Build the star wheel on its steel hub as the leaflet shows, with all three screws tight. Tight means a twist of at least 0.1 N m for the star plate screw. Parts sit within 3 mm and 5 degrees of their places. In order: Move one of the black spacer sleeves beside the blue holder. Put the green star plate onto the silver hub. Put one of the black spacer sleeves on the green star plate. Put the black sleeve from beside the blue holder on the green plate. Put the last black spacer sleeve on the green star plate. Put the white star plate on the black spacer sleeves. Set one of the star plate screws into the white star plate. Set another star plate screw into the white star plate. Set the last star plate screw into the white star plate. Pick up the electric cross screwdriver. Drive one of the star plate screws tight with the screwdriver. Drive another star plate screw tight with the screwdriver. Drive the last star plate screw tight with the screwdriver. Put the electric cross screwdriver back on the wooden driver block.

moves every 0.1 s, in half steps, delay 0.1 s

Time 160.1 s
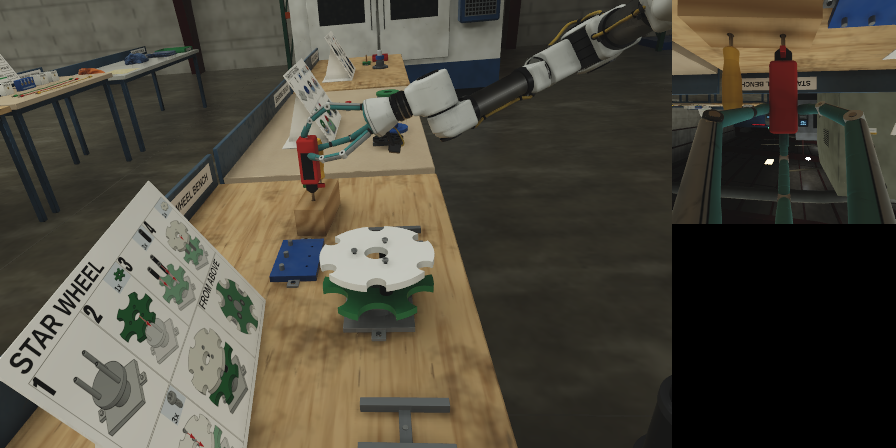C528 R479579499409537516467454418044t500471701i524514698m476514698e632538506

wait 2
R502470497
R502442497
R500416497
R502408494
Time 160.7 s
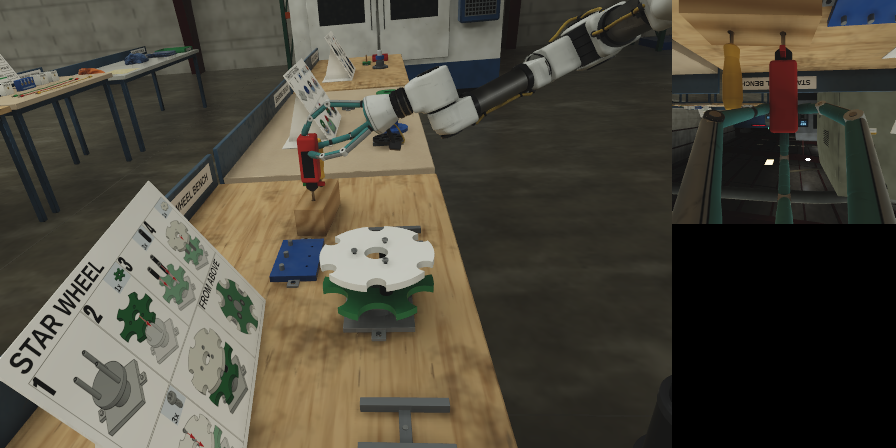C528 R479576499409538516467454418044t500471701i525514698m477514697e632535507

R503406492499498502500
R506408485500494500500
R519414455500480497500
R533420420502466494500
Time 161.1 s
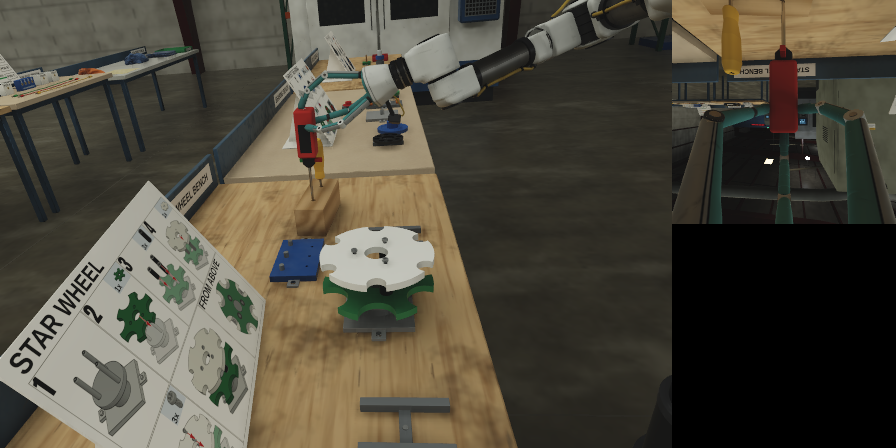C528 R479561498408538515468454417044t500471701i525514698m477514697e633525510

R545424391502454494500
R550428378501448496500
R552434372501444498500
R555440368500444500500
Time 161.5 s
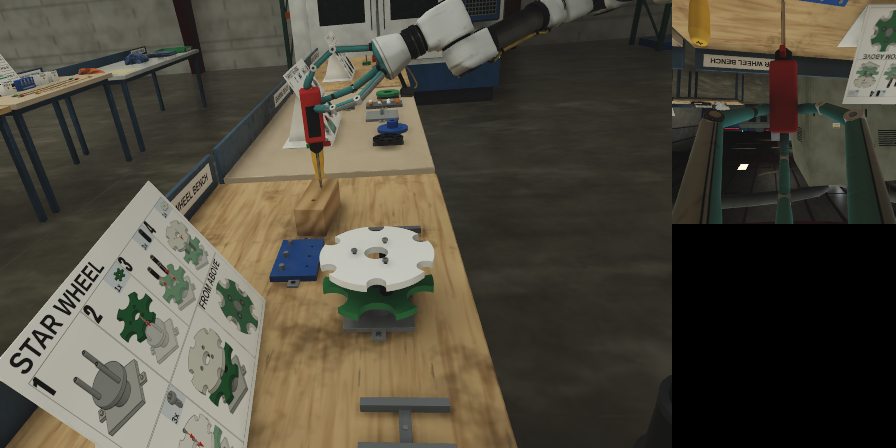C528 R486548481409541493487455412044t500471701i525514698m477514697e638508512

R558450368500444500500
R560460368500444500500
R564472366500442500500
R564482366499444502500
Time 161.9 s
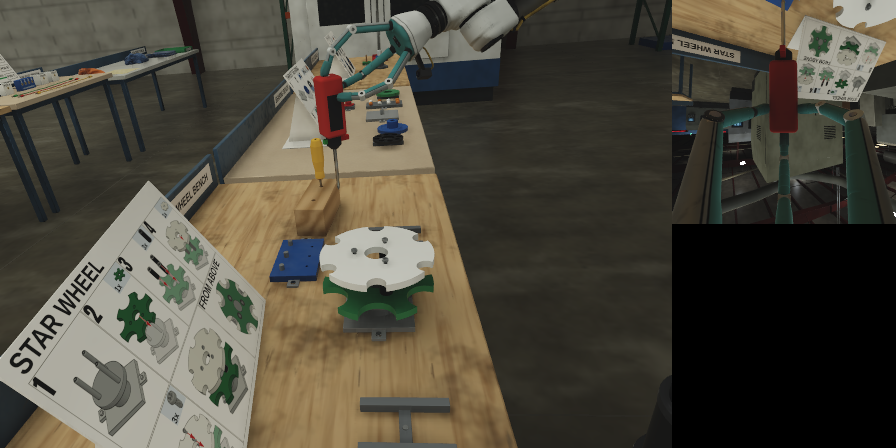C528 R496539456417541463517455412044t500471701i525514698m477514697e641491511

R565488368498446503500
R560496378496450505500
R549510402496458505500
R534524433496470505500
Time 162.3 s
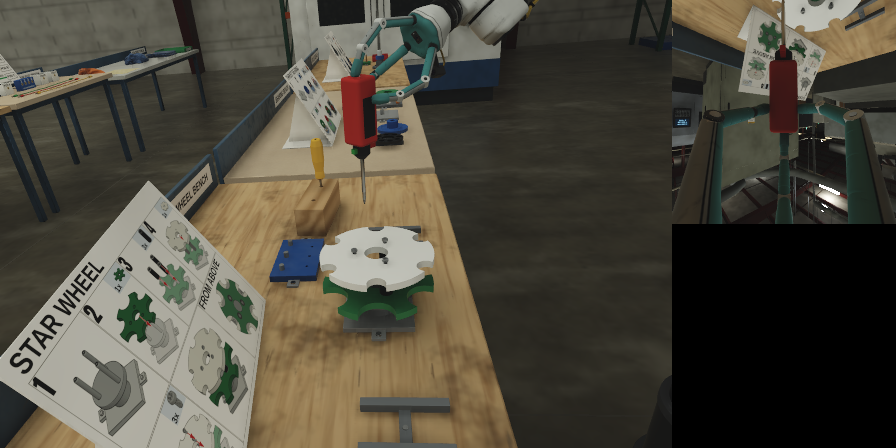C528 R508537431432539438545455423044t500471701i525514698m477514697e637478509

R518534463
R509536484
R504526495
hold
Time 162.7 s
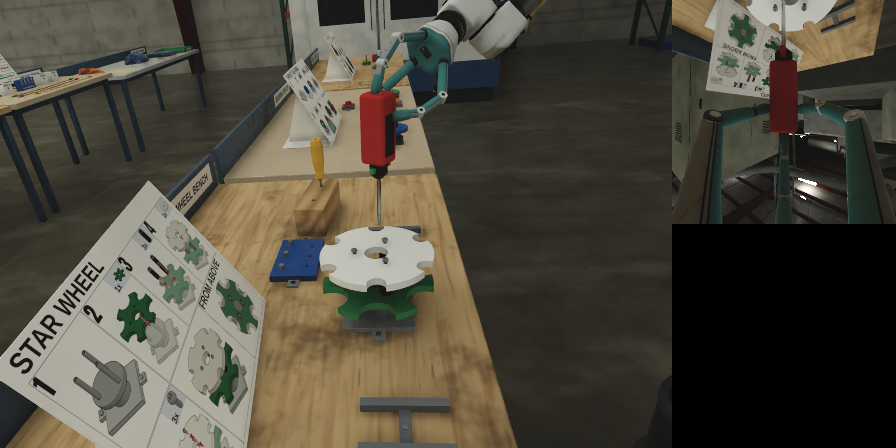C528 R513543422440537429555455430044t500471701i525514698m477514697e633481510

hold
hold
hold
hold
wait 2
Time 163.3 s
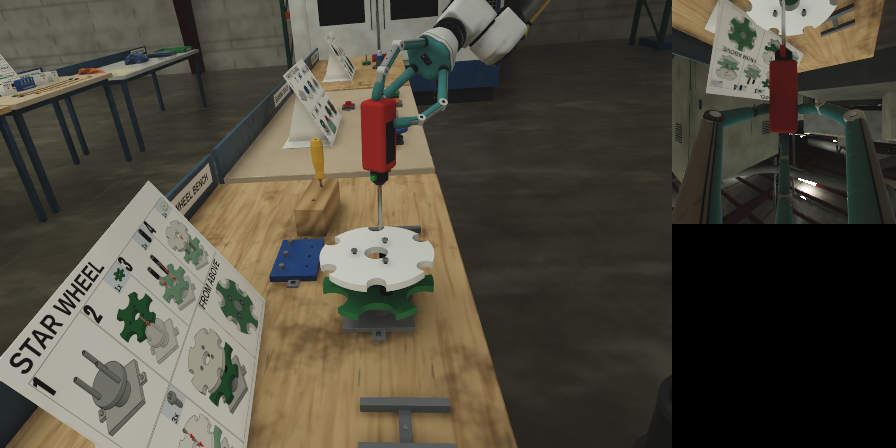C528 R513544422440537429555455430044t500471701i525514698m477514697e633483510

hold
hold
hold
R500498493
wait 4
R508504499
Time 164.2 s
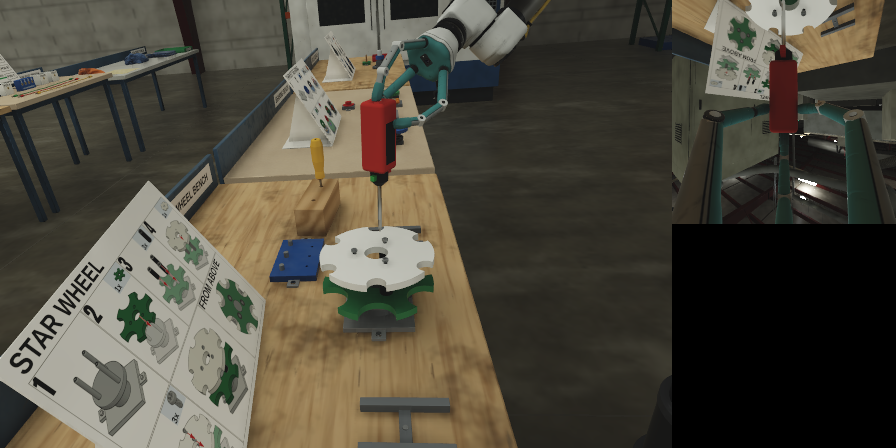C528 R513545422440537429555455430044t500471701i525514698m477514697e632483510

R514508498
R514512498
R508512496
R504510495
